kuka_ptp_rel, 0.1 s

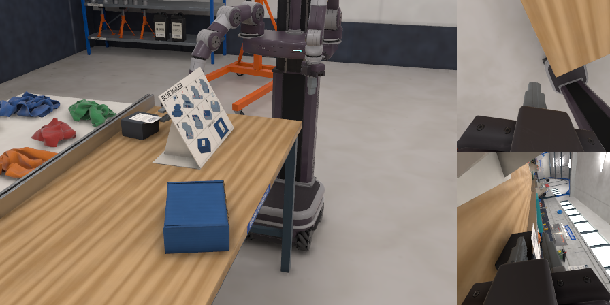R joints 21 89 20 50 -16 -68 -85, 677 -370 80, 99 -12 -5, 5 0 100, 30. L joints 2 24 30 103 -1 23 -36, 413 201 169, 0 0 -100, -57 -82 0, 0. Torso joints 796. Base. Camera 2485 629 821, -85 -33 -41, -36 93 -1

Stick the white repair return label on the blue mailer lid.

R: PTP_REL {A1 -0.21, A2 1.42, A3 -1.29, A4 -1.76, A5 0.02, A6 1.60, A7 0.39}
L: GRIP(0.9)
